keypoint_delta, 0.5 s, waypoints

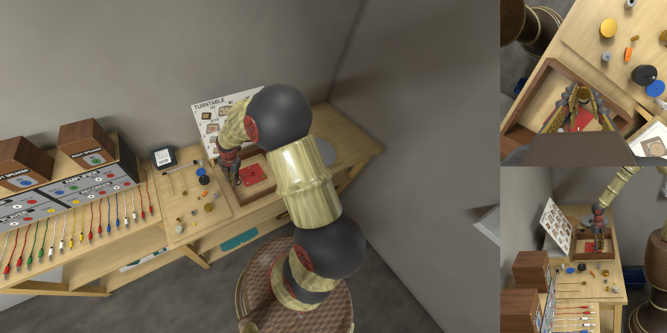R -90 781 490, -1 100 0, -92 0 40, 25. Base. Camera 899, 0 80 59, 100 0 0

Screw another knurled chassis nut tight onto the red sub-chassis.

R575508529497499521506499479 B500500500
